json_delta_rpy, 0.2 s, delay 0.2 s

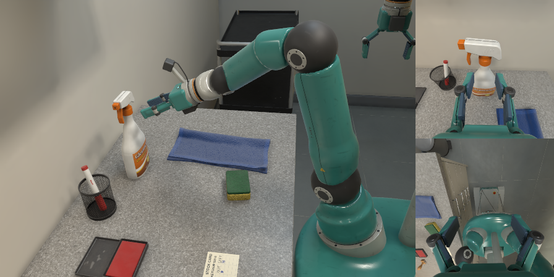R 434 59 300, 0 0 -100, 0 -100 0, 96. L 202 685 230, 1 91 -41, 100 -1 0, 42. Camera -610 323 728, 79 20 -57, 21 -98 -5

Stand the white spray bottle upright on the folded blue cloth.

{"left": {"position": {"x": 0.8, "y": 25.9, "z": -11.7}, "rotation": {"roll": 0.5, "pitch": 0.1, "yaw": 0.0}}}
